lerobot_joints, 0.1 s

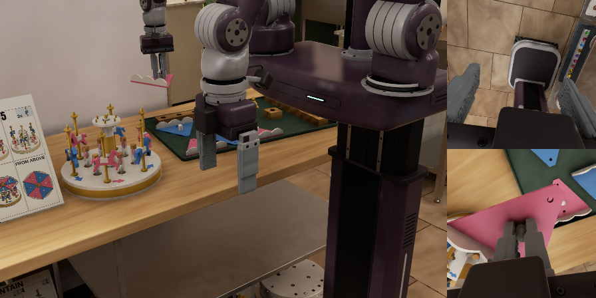R joints 83 40 24 77 -1 39 27, 115 -642 1037, -1 0 -100, -95 32 1, 13. L joints -3 17 30 95 0 38 3, 439 168 1107, 0 0 -100, 0 -100 0, 94. Torso joints 866. Base. Camera 864 768 1466, -53 -75 -40, -81 58 -2
{"right_j1.pos": 82.8, "right_j2.pos": 39.7, "right_j3.pos": 24.4, "right_j4.pos": 76.8, "right_j5.pos": -1.1, "right_j6.pos": 39.4, "right_j7.pos": 26.7, "right_grip.pos": 13, "left_j1.pos": -3.1, "left_j2.pos": 16.9, "left_j3.pos": 30.2, "left_j4.pos": 95.1, "left_j5.pos": -0.1, "left_j6.pos": 37.8, "left_j7.pos": 3.2, "left_grip.pos": 100, "t1.pos": 865.7, "forward.pos": 0.0, "left.pos": 0.0, "turn_left.pos": 0.0}

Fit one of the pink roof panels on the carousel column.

{"right_j1.pos": 74.7, "right_j2.pos": 39.7, "right_j3.pos": 24.3, "right_j4.pos": 76.5, "right_j5.pos": 0.1, "right_j6.pos": 40.0, "right_j7.pos": 52.9, "right_grip.pos": 7, "left_j1.pos": -3.0, "left_j2.pos": 16.9, "left_j3.pos": 30.2, "left_j4.pos": 95.1, "left_j5.pos": 0.0, "left_j6.pos": 37.8, "left_j7.pos": 3.0, "left_grip.pos": 100, "t1.pos": 865.7, "forward.pos": 0.0, "left.pos": 0.0, "turn_left.pos": 0.0}
